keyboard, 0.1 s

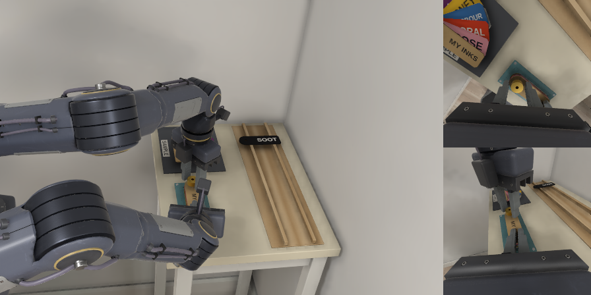R 27 784 810, 3 45 89, 100 0 -4, 4. L 13 781 894, 0 100 0, 71 0 -71, 34. Base. Camera 825, 6 61 79, 99 -10 0

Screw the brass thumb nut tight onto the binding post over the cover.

R> z3 L> x19
